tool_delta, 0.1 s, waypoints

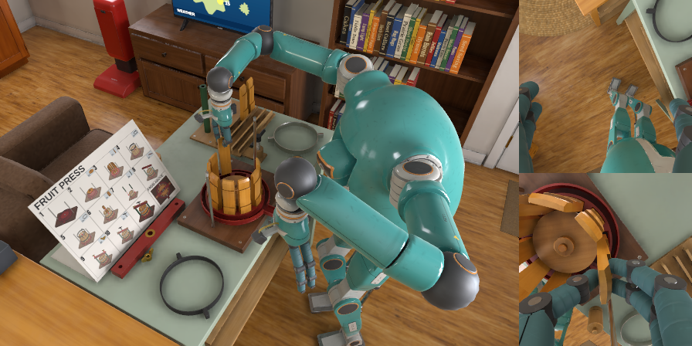R -113 910 1039, -2 100 4, -42 -5 91, 5, tips 0 -13 144, 12 9 146, -12 9 146. L 60 761 506, -1 100 1, -47 -1 88, 126, tips 0 75 145, 12 -74 147, -12 -74 147. Base. Camera 1129, 0 71 70, 100 0 0

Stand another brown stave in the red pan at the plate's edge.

R499502504497496499495t500524486i500480490m500480489 L500501500500500501500 B500500500
